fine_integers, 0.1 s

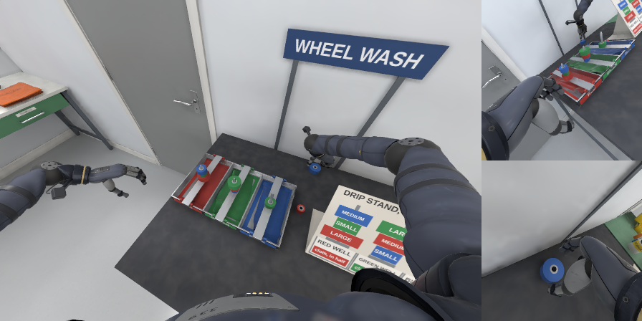R 600 -469 56, 11 0 -99, 1 -100 0, 75, tips 15 2 124, 24 92 125, 7 92 126, -10 41 66, -21 39 59. L 504 343 166, -10 -34 -93, -50 83 -25, 60, tips 15 -9 124, 21 -84 125, 4 -84 125, -13 -84 122, -27 -86 109. Base. Head -8 50. Camera 127 -10 714, 64 -9 -77, -14 -99 0
59981,-46918,5646,31370,160,1653,7475,1499,185,12446,2401,9151,12537,671,9169,12561,-972,4071,6573,-2107,3927,5938,50373,34266,16641,7387,-28204,4604,6006,1455,-901,12401,2133,-8418,12501,434,-8396,12520,-1267,-8445,12174,-2709,-8638,10874,0,0,0,-1382,8726

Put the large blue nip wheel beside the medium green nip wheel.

59999,-46896,5060,31391,160,1678,7450,1502,190,12448,2397,9165,12536,667,9183,12562,-975,4072,6532,-2078,3931,5942,50366,34252,16650,7388,-28205,4601,5961,1460,-909,12402,2131,-8426,12491,438,-8413,12523,-1263,-8384,12167,-2711,-8559,10926,20,0,-1,-1378,8726
